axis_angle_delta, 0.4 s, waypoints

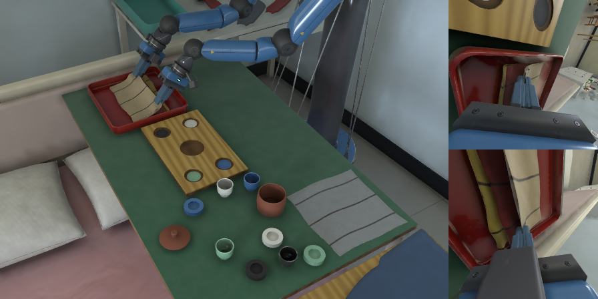R 712 -179 49, 66 3 -75, 75 3 66, 3. L 703 19 49, 66 3 -75, 75 3 66, 3. Base. Camera 1171 1362 1097, -36 -65 -67, -88 47 2

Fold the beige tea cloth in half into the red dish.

right position: -0.3 0.0 -0.5; gripper: 0.0
left position: -0.3 0.0 -0.6; rotation: 0.76 0.64 -0.10 0.1; gripper: 0.4
base: 0.0 0.0 0.0
